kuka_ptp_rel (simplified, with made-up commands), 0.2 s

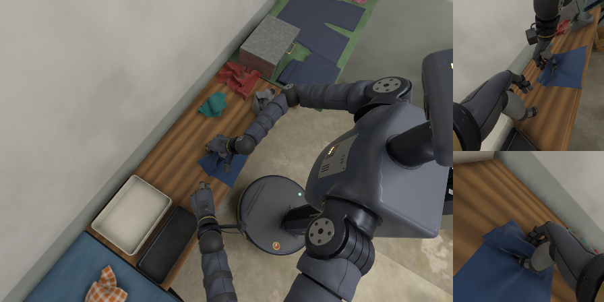R joints 49 11 -82 99 14 -88 80, 473 59 18, 0 0 -100, 100 5 0, 40, tips 15 20 125, 21 75 125, 4 73 126, -12 68 122, -28 70 109. L joints 21 87 -58 127 62 -7 1, 403 245 93, 24 -24 -94, -66 67 -34, 39, tips 15 -20 125, 24 -74 126, 6 -74 125, -10 -40 66, -21 -40 59. Torso joints 714. Base. Camera 311 347 876, 14 -35 -92, -85 -52 7

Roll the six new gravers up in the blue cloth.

R: PTP_REL {A1 -0.95, A2 0.21, A3 -0.44, A4 2.29, A5 -1.01, A6 -1.81, A7 0.88}
R: GRIP(37.9)
